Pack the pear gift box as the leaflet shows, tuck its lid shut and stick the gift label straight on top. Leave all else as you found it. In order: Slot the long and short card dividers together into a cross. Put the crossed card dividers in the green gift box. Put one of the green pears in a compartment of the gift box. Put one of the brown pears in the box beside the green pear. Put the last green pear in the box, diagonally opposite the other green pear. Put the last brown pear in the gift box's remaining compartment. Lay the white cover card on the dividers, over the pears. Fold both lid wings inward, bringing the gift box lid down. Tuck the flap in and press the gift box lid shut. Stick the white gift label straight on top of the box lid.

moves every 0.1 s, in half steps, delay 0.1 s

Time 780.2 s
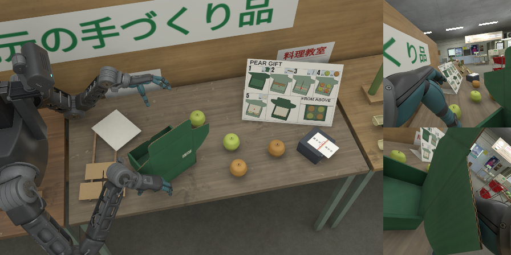C555 R452856419499600500598501517096t515488623i521606624m504606625r487607622e386855349 L454826516558576470420543458096t515512623i521394624m504394625r487393622e347869537

hold
R500498500 L500498500
R500492500e500492500 L500492500e500492500
R500484500e500484500 L500484500e500484500
R500478500e500476500 L500478500e498476499
R500472500e500470500 L500472500e498470499
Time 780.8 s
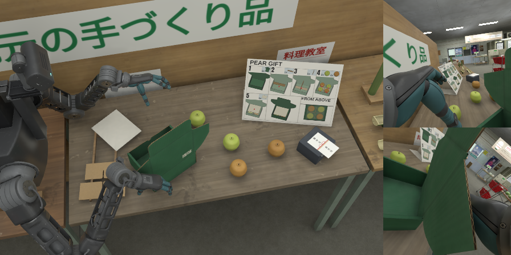C555 R452854419499600500598501517096t515488623i521606624m504606625r487607622e387852349 L454824516558576470421544458096t515512623i521394624m504394625r487393622e348866537

R500464500e500462500 L500464500e498462499
R500456500e502456501 L500456500e502456501
R500450500e504456501 L500450500e506454500
R500446500e506456502 L500446500e510454502
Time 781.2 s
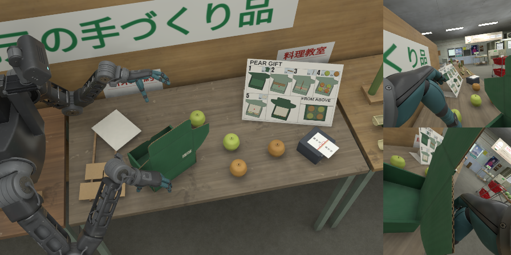C555 R452846419499600500598501517096t515488623i521606624m504606625r487607622e387844349 L454816516558576470420543458096t515512623i521394624m504394625r487393622e348858537

R500452500e504456501 L500452500e504456500
R500454500e502456501 L500454500e502456501
R500458500e500458500 L500456500e500456500
R500456500e499458502 L500456500e500456500
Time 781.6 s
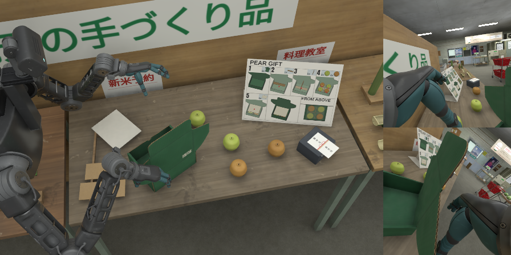C555 R452837419499600500598501517096t515488623i521606624m504606625r487607622e387837349 L454807516558576470420543458096t515512623i521394624m504394625r487393622e349851537

R500458500e500456500 L500456500e500456500
R500460500e498456499 L500458500e498458499
R500458500e500456500 L500458500e498456499
R500458500e498456499 L500460500e498456499
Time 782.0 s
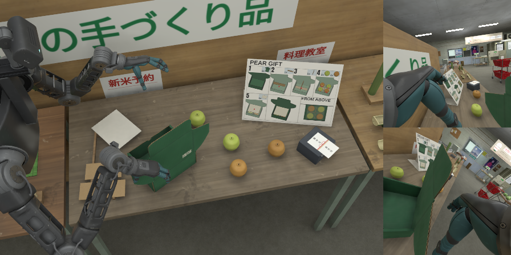C555 R452828419499600500598501517096t515488623i521606624m504606625r487607622e387828349 L454798516558576470420544458096t515512623i521394624m504394625r487393622e349842537

R500454500e500456500 L500456500e500456500
R500458500e500456500 L500456500e500456500
R500454500e502456501 L500454500e502456501
R500456500e500456500 L500456500e500456500
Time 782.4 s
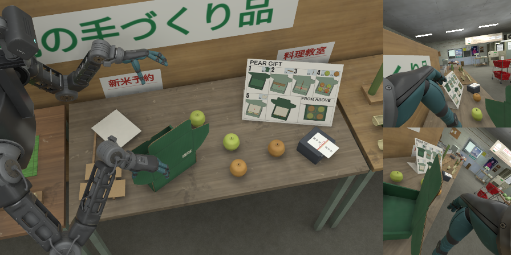C555 R452819419499600500598501517096t515488623i521606624m504606625r487607622e387819350 L454789516558576470420543458096t515512623i521394624m504394625r487393622e349833537

R500456500e500456500 L500458500e498456499
R500456500e500456500 L500456500e500456500
R500458500e500458500 L500456500e500456500
R500458500e500458500 L500456500e500456500
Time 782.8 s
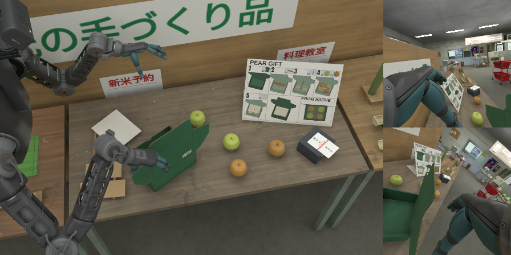C555 R452809419499600500598501517096t515488623i521606624m504606625r487607622e387807350 L454779516558576470420543458096t515512623i521394624m504394625r487393622e349821537

R500460500e498458499 L500460500e498458499
R500456500e500456500 L500458500e500458500
R500458500e500456500 L500458500e500458500
R500456500e500458500 L500456500e500456500
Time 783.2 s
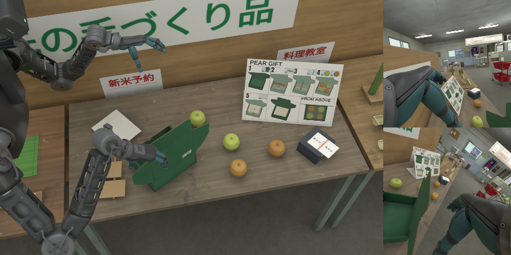C555 R452800419499600500598501517096t515488623i521606624m504606625r487607622e387799350 L454770516558576470420543458096t515512623i521394624m504394625r487393622e349813537

R500456500e500458500 L500456500e500456500
R500456500e500456500 L500454500e500456500
R500456500e500456500 L500456500e500456500
R500458500e498456499 L500458500e498458499
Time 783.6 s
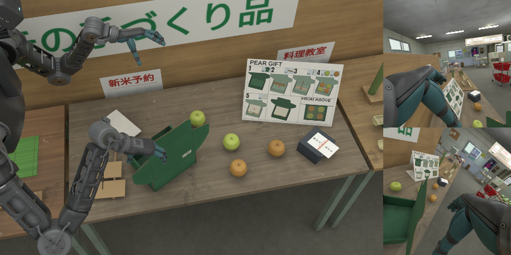C555 R452791419499600500598501517096t515488623i521606624m504606625r487607622e387790350 L454761516558576470421544458096t515512623i521394624m504394625r487393622e349804537

R500458500e500456500 L500458500e498456499
R500458500e500456500 L500458500e498456499
R500456500e500456500 L500456500e500456500
R500456500e500456500 L500456500e500456500
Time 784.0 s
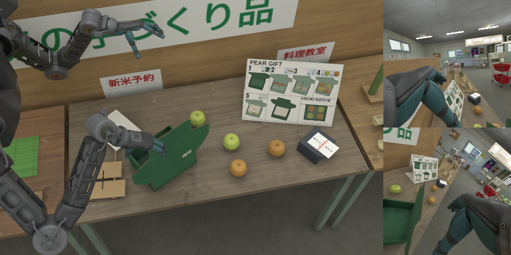C555 R452782419499600500598501517096t515488623i521606624m504606625r487607622e387781350 L454752516558576470420543458096t515512623i521394624m504394625r487393622e349795537

R500456500e500456500 L500456500e500456500
R500458500e500456500 L500458500e498456499
R500462500e496458499 L500462500e494458500
R500470500e493460497 L500470500e490462498
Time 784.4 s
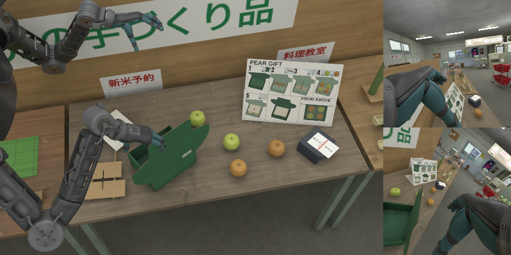C555 R452774419499600500598501517096t515488623i521606624m504606625r487607622e387774350 L454744516558576470420543458096t515512623i521394624m504394625r487393622e349788537

R500478500e494472498 L500478500e492472499
R500486500e498484499 L500486500e498484499
hold
hold
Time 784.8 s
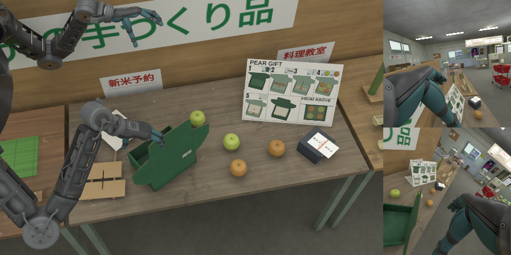C555 R452769419499600500598501517096t515488623i521606624m504606625r487607622e386768349 L454739516558576470420543458096t515512623i521394624m504394625r487393622e347782537

hold
R508540497503516482500 L496482499488506502500
R515582495504532463500 L495464496477514504500
R500604496504532457500 L490444494465522508500
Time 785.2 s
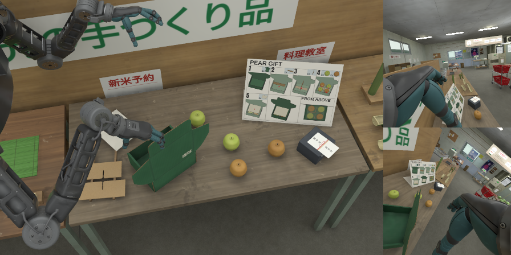C555 R454774419507600501599493510096t515488623i521606624m504606625r487607622e379770347 L453737516556575464419541458096t515512623i521394624m504394625r487393622e350781537

R484596498500520457500 L490430492455528510500
R458588498495504459500 L489422489449532510500
R432582503489490461500e411490454 L488424487447532509500e552472504
R410576505485476466500 L484438487451530509500e535476516
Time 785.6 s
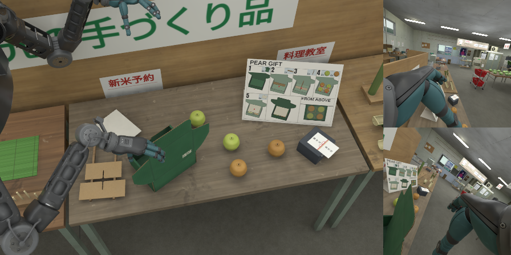C555 R452792418533595498595467499096t515488623i521606624m504606625r487607622e365773343 L451724513544564436410525463096t515512623i521394624m504394625r487393622e359777536

R399572510482470469500 L481452488458528507500e521486506
R391570509482468476500 L475474488466524504500e504500489
R390570506485468483500 L471494486471520502500e481512493
R393568505491470494500 L464514488478518500500e458522503
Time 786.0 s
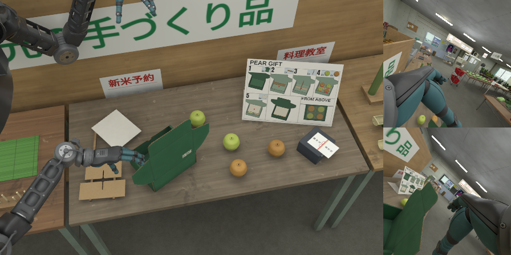C555 R432806420553585496583449521096t515488623i521606624m504606625r487607622e349767333 L446713510526543413403511477096t515512623i521394624m504394625r487393622e364774537

R395568504498476506500 L459528488486514497500e448528496
R400568503503482519500 L455544489491512494500e431534490
R400570501507484531500 L451558487494510493500e412534500
R400572501511486539500 L449570488499508491500e400534493
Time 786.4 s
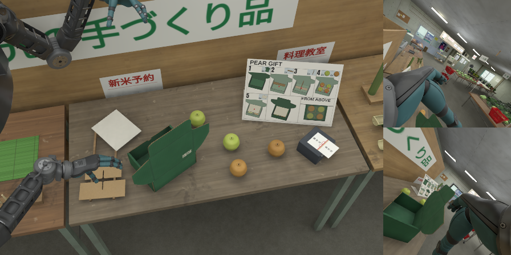C555 R410821421551586504579451537096t515488623i521606624m504606625r487607622e342761327 L438718507516532407402511486096t515512623i521394624m504394625r487393622e353780536

R409566501512490539500 L446580489504506491500
R442542499508494524500 L442590488506504490500e381524474
R478516500503498510500 L440598489509502488500e367512482
L436604492513500488500e364504470
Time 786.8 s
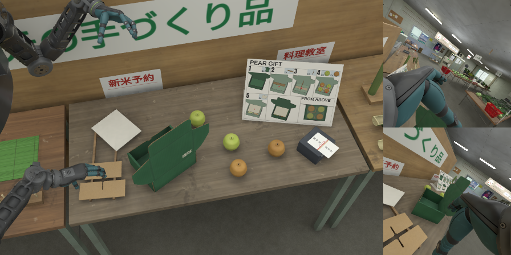C555 R391834421529595513586468541096t515488623i521606624m504606625r487607622e339757324 L425737504515532406402518491096t515512623i521394624m504394625r487393622e324787531

L437608490514500486500e361488475
L436610488514502486500e367478473
L435610491517502485500e374464487
L437606490517502485500e390462480
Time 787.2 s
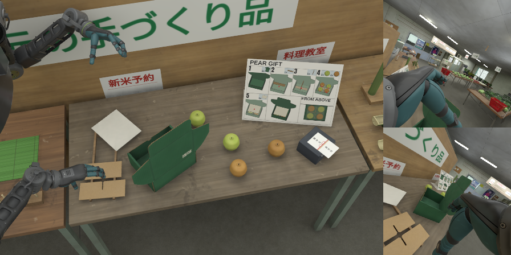C555 R391834421528595513586469540096t515488623i521606624m504606625r487607622e340757324 L414756503518538409404527493096t515512623i521394624m504394625r487393622e303784527

L439604491519502486500e402456493
L442602490520502487500e418458485
L442600490523502485500e431460484
L444594489526504484500e444462491
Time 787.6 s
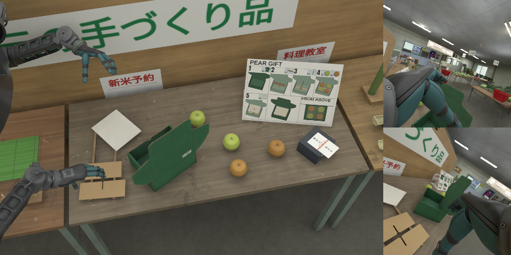C555 R391834421528595513586469540096t515488623i521606624m504606625r487607622e340757324 L400781501522548415408539498096t515512623i521394624m504394625r487393622e279774522

L447592492527504485500e454466490
L451586493531506487500e462470487
L454580490536506486500e465472495
L459572490543508485500e468470509
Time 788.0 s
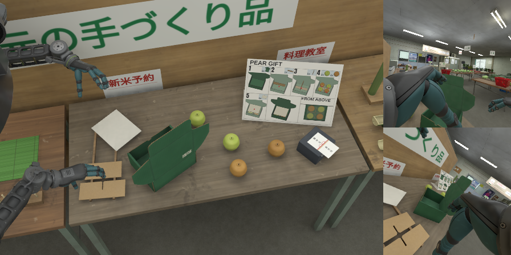C555 R391834421528595513586469540096t515488623i521606624m504606625r487607622e340757324 L389800499526562426413548509096t515512623i521394624m504394625r487393622e270767520

L462564493549510485500
L466556493555510485500
L470550490557510486500
L473546492555510487500
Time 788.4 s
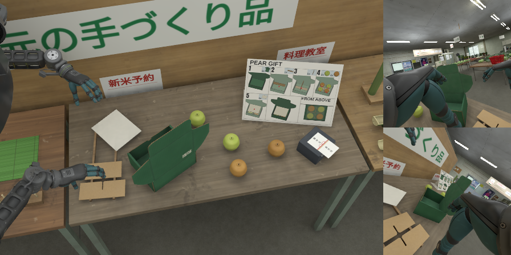C555 R391834421528595513586469540096t515488623i521606624m504606625r487607622e340757324 L382813498530581450420550532096t515512623i521394624m504394625r487393622e264762519

L477540493550510488500
L484528496534506490500
L490514498519502495500
L496506499
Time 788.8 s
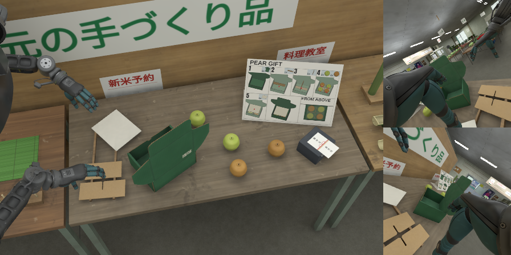C555 R391834421528595513586469540096t515488623i521606624m504606625r487607622e340757324 L378821498535590474425543551096t515512623i521394624m504394625r487393622e261758517

hold
hold
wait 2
Lr500502500
Li501500500m501500500r500520501
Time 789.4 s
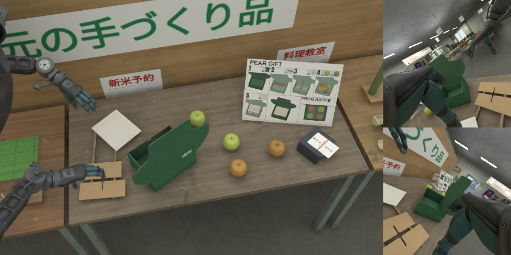C555 R391834421528595513586469540096t515488623i521606624m504606625r487607622e340757324 L378821498535591476425542551096t515512623i521394624m504394625r487393622e261758517

Li502500500r501552487
Li502500500m502500500r502562457
Lr502541447
hold
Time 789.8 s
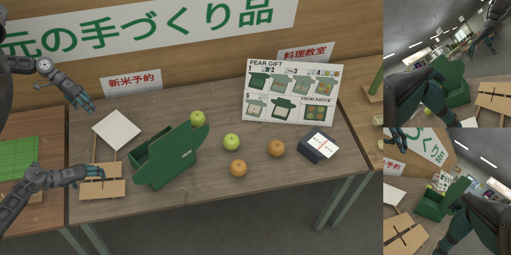C555 R391834421528595513586469540096t515488623i521606624m504606625r487607622e340757324 L378821498535591476425542551096t515512623i523394624m506394625r489459583e261758517

Lr501502487
Lr501500495
Lr500500497
Rr500499500
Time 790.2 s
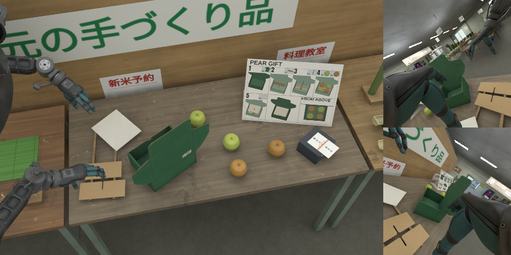C555 R391834421528595513586469540096t515488623i521606624m504606625r487607622e340757324 L378821498535591476425542551096t515512623i523394624m506394625r490460567e261758517

Ri501500500m501500500r500480501
Ri502500500m502500500r501448487
Ri502500500r502438457
Rr502459447
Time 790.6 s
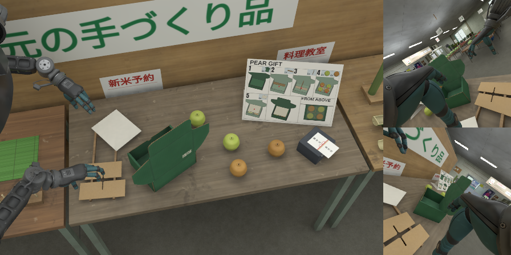C555 R391834421528595513586469540096t515488623i523606624m506606625r488554606e340757324 L378821498535591476425542551096t515512623i523394624m506394625r490460566e261758517

Rr502486461
Rr501498487
Rr500500495
R504498501500496500500t500505501i500492501m500494500 L501502498499502502500t500495501i500507501m500506500
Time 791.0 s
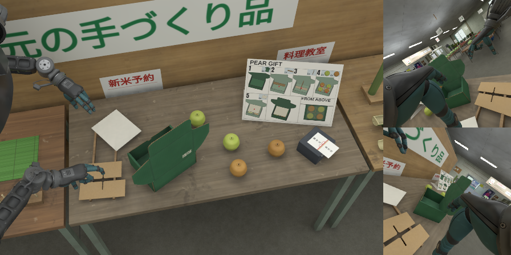C555 R391834421528595513586469540096t515488623i523606624m506606625r490539569e340757324 L378821498535591476425542551096t515512623i523394624m506394625r490460566e261758517

R516486513499478504500t500512501i500485501m500488500 L504508491494502510500t500488501i500515501m500512500
R534476524496458505500t500513501i501486501m500488500 L509514478486502520500t500487501i501514501m500512500
R544476530499448504500t500513500i501489500m500488500 L517522462476504534500t500487500i501511500m500512500
R543490532504446501500t500512500i500489500m500488500 L520530450469506546500t500488500i500511500m500512500
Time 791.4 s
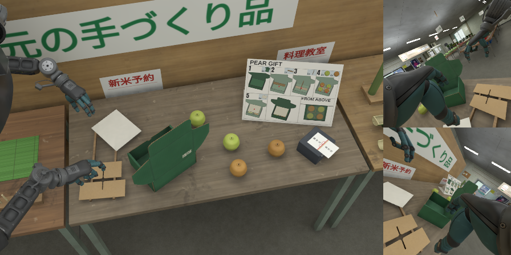C555 R397831425522596518574472560074t515502624i524589626m506593625r490540566e350754321 L379824493522592466421537549074t515498624i524411626m506407625r490460566e266763518

R545516533512448498500t500513500i500489500m500488500 L521536448465506551500t500487500i500511500m500512500e573566505
R548542532517452494500t500513500i500489500m500488500 L521536446464506552500t500487500i500511500m500512500e579562501
R545566533523458490500t500510500i500495500m500490500 L519536447466506553500t500489500i500512500m500512500e581556502
R539584531527466487500t500503500i500496500m500495500 L519534452469504552500t500490500i500506500m500510500e582548522
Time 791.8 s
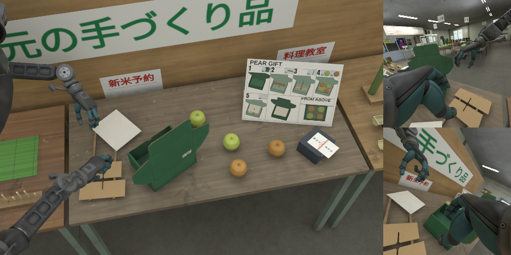C555 R407837433518592535549461578045t515517624i524576626m506578625r490540566e357758325 L382831481487582444413518547044t515483624i524425626m506423625r490460566e281776520

R532602523527474485500t500502500m501497500 L516536455472502554500t500498500i500505500m500505500e580540532
R527608519528480483500t500506499i500494499m500496499r500500499 L514536460476502555500t500498500m500503500
R524600516526486482500t500501500i500499500m500499500 L514532465480502550500t500498499i500504499m500502499
R524590516526488484500 L515528467484500545500t501488497i499507498m500507498r500500497
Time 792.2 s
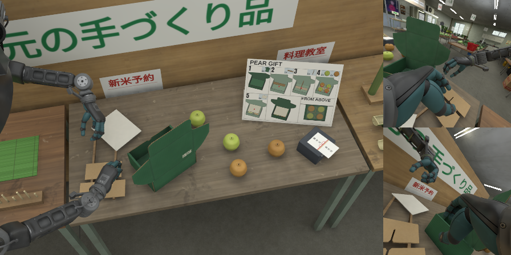C555 R412855438520582553533443575037t515521624i524572625m506573625r490540566e344775342 L383837473461563433412495547035t515479624i524430626m506429625r490460566e294782523

R516570513520492488500 L512530470488500547500t500497500i500502500m500502500r500500499e564518502
R510538508t500499500r500500501 L512532470488500553500t500491498i499503499m500504499r500500498e573516512
R502512501501498498500 L511534472490500558500t499505502i500496501m500497501r500500502e575514506
L509534471494498560500e571510505
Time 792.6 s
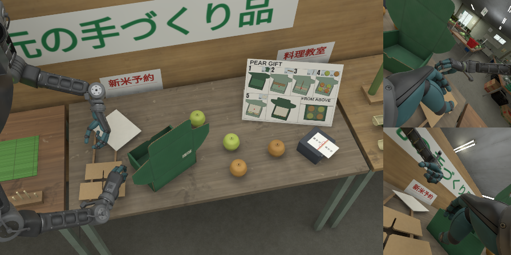C555 R415866440523574563525433570040t515519624i524574626m506574625r490540566e347785361 L385843466440535428420465549022t515471623i523434624m506433624r490460565e312787524

L504532474498494555500i501496501e561506505
L502532479503490553500e542502504
L497530480508486550500m500499500e529500507
L493526480514482546500e513500510
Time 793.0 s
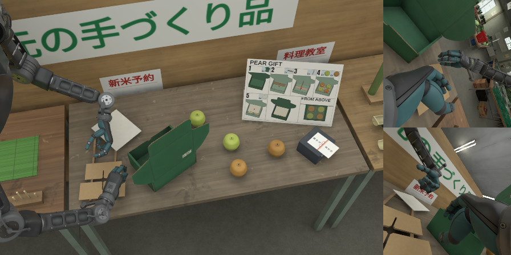C555 R415866440523574563525433570040t515519624i524574626m506574625r490540566e347784361 L386848462435512425435439546031t515476625i524430625m506430625r490460566e321788524

L489524485522480543500
L487522484524478542500
L485520483528476539500
L484518485533474537500
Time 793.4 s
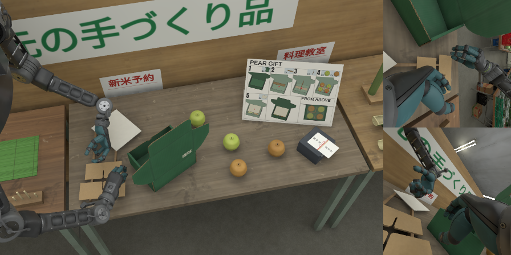C555 R415866440523574563525433570040t515519624i524574626m506574625r490540566e347785361 L384853458444505417453416527032t515477625i524430625m506430625r490460566e322788525

L481516488537472536500
L479514487540472535500
L479514487542472534500
L479512487543472532500
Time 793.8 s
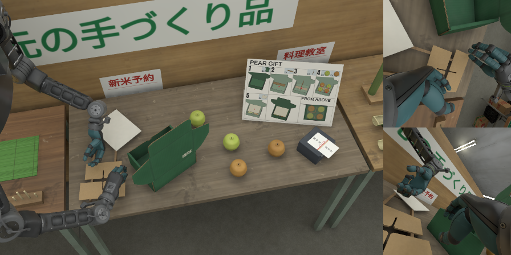C555 R415866440523574563525433570040t515519624i524574626m506574625r490540566e347784360 L380857454460518410477403491032t515477625i524430625m506430625r490460566e314787524

L479512487545470533500
L478512485545470533500e499500491
L481512484544472530500e509502493
L484510487540474529500e519504495
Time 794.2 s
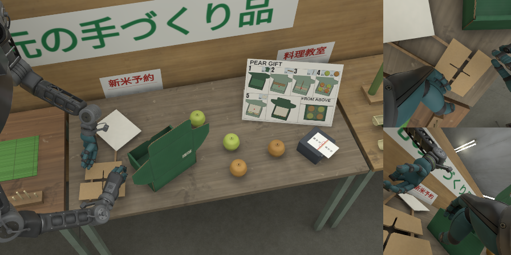C555 R415866440523574563525433570040t515519624i524574626m506574625r490540566e347784361 L376861452472539412504409458032t515477625i524430625m506429625r490460566e313787522

L485508488534478524500e522504494
L492506493522486515500e517502496
L495504496510494508500
L498500499503498503500
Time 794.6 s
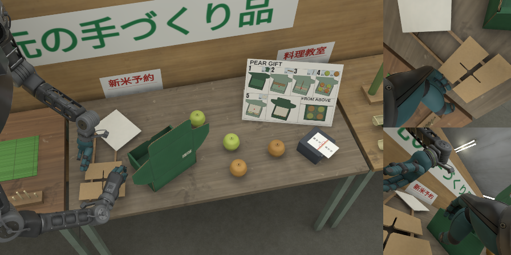C555 R415866440523574563525433570040t515519624i524574626m506574625r490540566e347784361 L374862450476550417520419445032t515477625i524430625m506429625r490460566e316788520

hold
hold
hold
R501524503
R504548506
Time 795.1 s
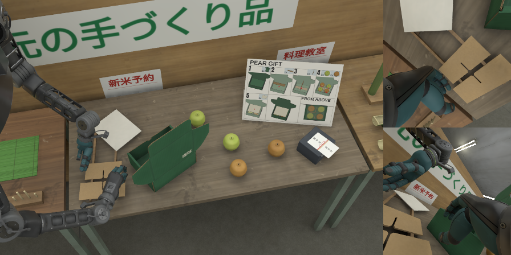C555 R415867440523574563525433570040t515519624i524574626m506574625r490540566e348785362 L374862450476551417520419445032t515477625i524430625m506429625r490460566e316788520

R504552510
R503542508
R499530502
R498522499
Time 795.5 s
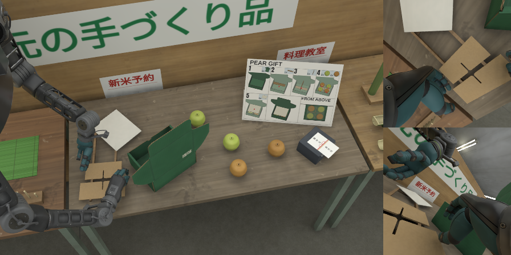C555 R416876442523574563525433570040t515519624i524574626m506574625r490540566e354787371 L374862450476551417520419445032t515477625i524430625m506429625r490460566e316788520

R498512499
R498508499
hold
hold
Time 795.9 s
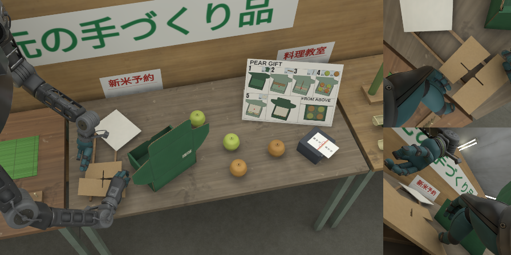C555 R415879442523574563525433570039t515520624i524574626m506574625r490540566e355787373 L374862450476550417520419445032t515477625i524430625m506429625r490460566e316788520

R500500500
hold
L501504498
L499526491501502503500e524502505
L500546485502502505500t500498499e539504500
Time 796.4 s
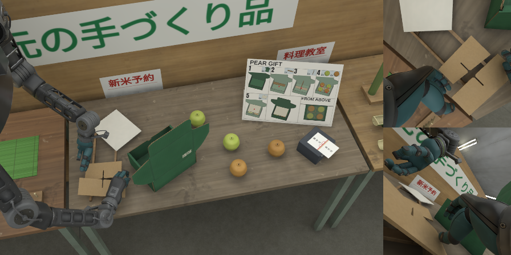C555 R415879442523574563525433570039t515520624i524574626m506574625r490540566e355787373 L374863450476550417520419445032t515477625i524430625m506429625r490460566e316788520

L502550479t501493499i500503500m500502500r500500499e536504486
L498538471500500504500t500497500m500503500
L497520460t500496500m500501500
L497506458t500501500
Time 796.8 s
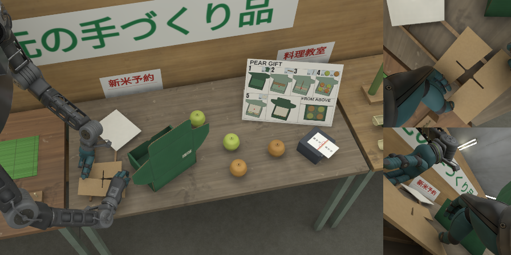C555 R415879442523574563525433570039t515520624i524574626m506574625r490540566e355787373 L373872444473550418523420444025t515472624i524433625m506432625r490460566e324789516

L498498471m500501500
L498498488t500502500
hold
Lt500496500i500505500m500504500
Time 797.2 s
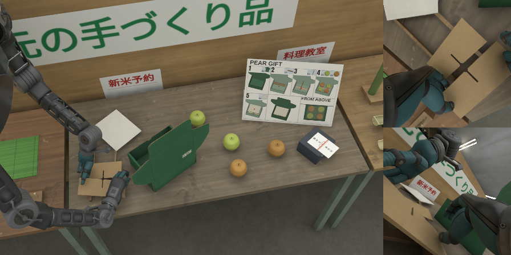C555 R415879442523574563525433570039t515520624i524574626m506574625r490540566e355787373 L373872440473550418523420444026t515473624i524433625m506432625r490460566e324789514

Lm500504500
Lt500496500i500505500m500505500
Lt500496500i500505500m500505500
Li500505500m500505500
